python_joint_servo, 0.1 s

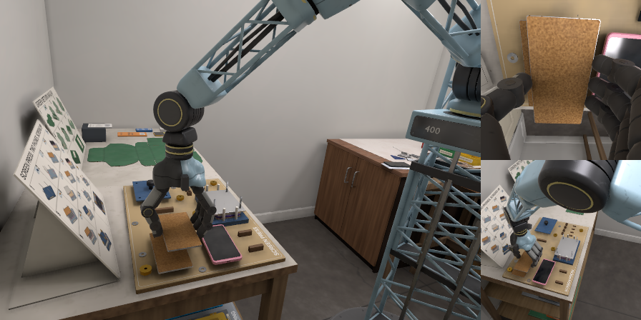R joints 4 66 -33 82 43 46 140, 757 -318 87, -1 1 -100, -98 22 2, 72, tips 0 -49 176, 30 46 178, 0 46 178, -30 46 178. Torso joints 714. Camera 1022 241 472, -58 -75 -32, -81 58 9
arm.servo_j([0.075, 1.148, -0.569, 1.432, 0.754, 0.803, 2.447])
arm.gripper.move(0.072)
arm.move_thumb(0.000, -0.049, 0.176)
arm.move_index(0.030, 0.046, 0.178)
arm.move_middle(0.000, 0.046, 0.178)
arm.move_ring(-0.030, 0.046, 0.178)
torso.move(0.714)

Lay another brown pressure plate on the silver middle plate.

arm.servo_j([0.106, 1.099, -0.568, 1.512, 0.751, 0.779, 2.379])
arm.gripper.move(0.058)
arm.move_thumb(0.000, -0.043, 0.175)
arm.move_index(0.030, 0.043, 0.178)
arm.move_middle(0.000, 0.043, 0.178)
arm.move_ring(-0.030, 0.043, 0.178)
